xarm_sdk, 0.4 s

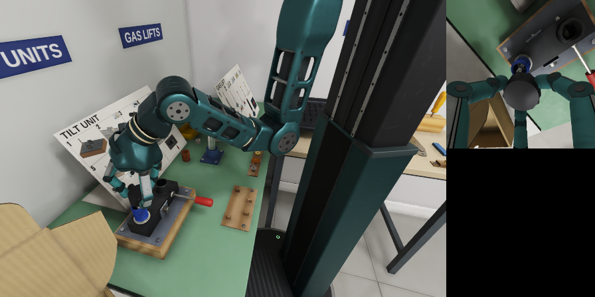R 441 87 183, 19 2 -98, -98 1 -19, 42, tips 0 -28 151, 26 15 151, -26 15 151. Base. Camera 281 431 529, -8 -82 -57, -99 10 -1
arm.set_servo_cartesian([441.2, 87.3, 183.1, -169.3, 1.3, -90.3])
arm.set_gripper_position(242)
arm.move_thumb(0.0, -27.9, 151.4)
arm.move_index(25.8, 14.9, 150.9)
arm.move_middle(-26.2, 15.1, 151.0)
base.move(0.0, 0.0, 0.0)

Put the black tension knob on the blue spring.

arm.set_servo_cartesian([457.3, 76.9, 177.7, -172.1, 0.5, -92.3])
arm.set_gripper_position(158)
arm.move_thumb(0.0, 2.8, 134.7)
arm.move_index(-10.5, -5.7, 127.5)
arm.move_middle(10.6, -5.8, 127.3)
base.move(0.1, 0.0, 0.0)
